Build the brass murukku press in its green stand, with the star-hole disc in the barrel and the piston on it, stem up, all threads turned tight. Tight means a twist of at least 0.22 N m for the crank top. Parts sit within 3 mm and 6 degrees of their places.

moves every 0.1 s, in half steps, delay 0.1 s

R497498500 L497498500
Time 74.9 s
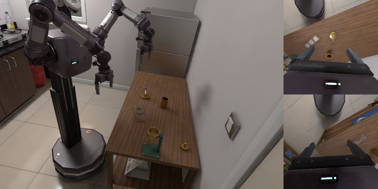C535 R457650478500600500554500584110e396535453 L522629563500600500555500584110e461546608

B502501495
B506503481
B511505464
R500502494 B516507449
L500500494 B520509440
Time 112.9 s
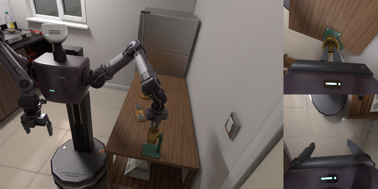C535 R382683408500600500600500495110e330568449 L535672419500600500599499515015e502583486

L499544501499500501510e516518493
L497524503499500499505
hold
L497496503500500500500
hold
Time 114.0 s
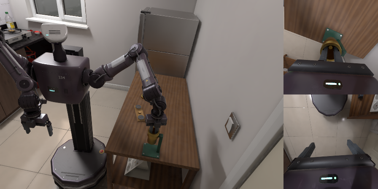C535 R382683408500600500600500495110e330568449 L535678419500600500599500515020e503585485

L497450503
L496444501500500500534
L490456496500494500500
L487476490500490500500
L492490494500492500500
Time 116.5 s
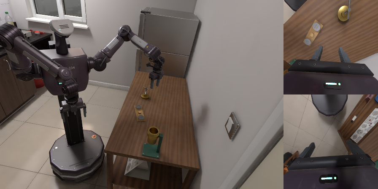C535 R420683448500600500585500553110e354568450 L539666543500600500568500573054e475581575

B483494550
B486495540
L499498499 B490496530
B494498518
hold
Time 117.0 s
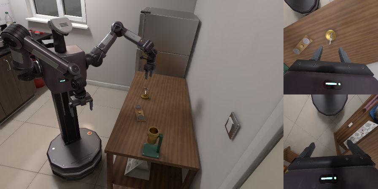C535 R424683458500600500578500563110e359568452 L531666566500600500559500581054e462581593

hold
hold
hold
hold
hold
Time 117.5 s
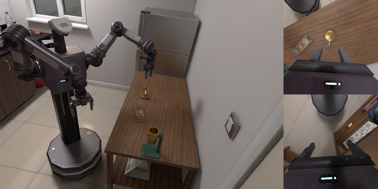C535 R425683457500600500578500563110e359568453 L532666566500600500559500581054e462581593

hold
hold
hold
hold
hold
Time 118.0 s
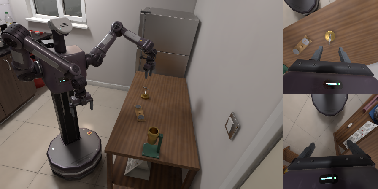C535 R425683457500600500578500563110e359568453 L532666566500600500559500581054e462581593

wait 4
L497502500
L496520499
L496544499
L496564499
L494574497
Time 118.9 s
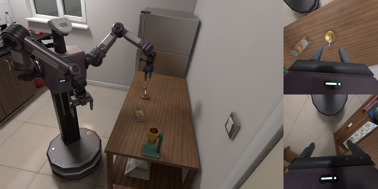C535 R425683458500600500578500563110e359568453 L531678565500600500559500581054e464585596

L496574496
L494570497
L496568499
L496570501e527530499
L496572501
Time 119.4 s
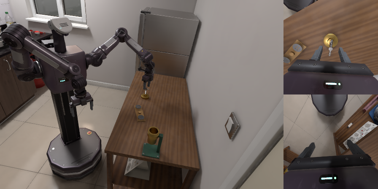C535 R425683457500600500578500563110e359568452 L531696564500600500559500581054e471594598

L497570500
L499562501
L497550500
L496526501
L496506501
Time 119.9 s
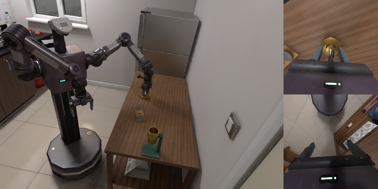C535 R425683458500600500578500563110e359568452 L531712565500600500559500581054e476602598

hold
L497496500500500500460
L497498500500500500460
L497498500500500500460
hold
